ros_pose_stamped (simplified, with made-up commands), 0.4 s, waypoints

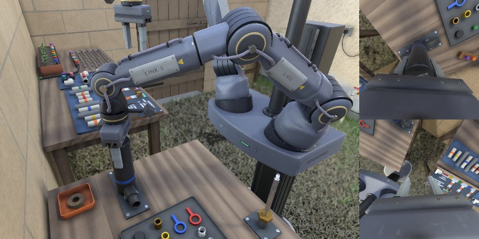R 446 -235 382, 0 0 -100, 54 -84 0, 48. L 596 -4 142, 0 0 -100, 55 84 0, 57. Base. Camera 694 495 556, -42 -74 -52, -87 49 0
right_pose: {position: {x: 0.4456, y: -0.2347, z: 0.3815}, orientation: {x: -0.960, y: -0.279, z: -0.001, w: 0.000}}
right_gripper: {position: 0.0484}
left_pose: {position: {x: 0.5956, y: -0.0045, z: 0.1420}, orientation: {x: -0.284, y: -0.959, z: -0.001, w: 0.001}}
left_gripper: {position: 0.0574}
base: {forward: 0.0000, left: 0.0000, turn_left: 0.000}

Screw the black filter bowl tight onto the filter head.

right_pose: {position: {x: 0.4459, y: -0.2349, z: 0.3814}, orientation: {x: -0.960, y: -0.279, z: -0.001, w: 0.000}}
right_gripper: {position: 0.0490}
left_pose: {position: {x: 0.5980, y: -0.0067, z: 0.1420}, orientation: {x: -0.670, y: -0.742, z: 0.003, w: -0.003}}
left_gripper: {position: 0.0474}
base: {forward: -0.0001, left: -0.0002, turn_left: -0.001}
